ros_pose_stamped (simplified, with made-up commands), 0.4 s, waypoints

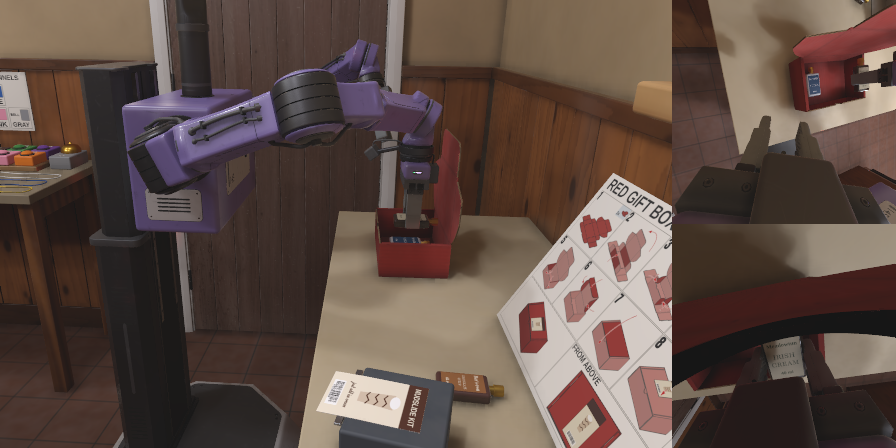R 503 -64 889, -1 -1 -100, 3 -100 1, 47. L 445 233 1005, 27 -40 -87, -29 -90 32, 34. Base. Camera 416 -1096 1245, -6 94 -34, 100 7 2
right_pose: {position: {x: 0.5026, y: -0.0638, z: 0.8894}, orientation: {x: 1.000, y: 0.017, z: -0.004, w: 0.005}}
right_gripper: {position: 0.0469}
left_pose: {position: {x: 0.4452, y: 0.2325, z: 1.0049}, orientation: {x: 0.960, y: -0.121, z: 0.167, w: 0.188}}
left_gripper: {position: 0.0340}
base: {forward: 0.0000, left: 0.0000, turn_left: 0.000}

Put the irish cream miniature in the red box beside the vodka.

right_pose: {position: {x: 0.5041, y: -0.0475, z: 0.8837}, orientation: {x: 1.000, y: 0.019, z: 0.000, w: 0.000}}
right_gripper: {position: 0.0371}
left_pose: {position: {x: 0.4451, y: 0.2318, z: 1.0052}, orientation: {x: 0.960, y: -0.121, z: 0.167, w: 0.188}}
base: {forward: 0.0001, left: 0.0000, turn_left: 0.000}
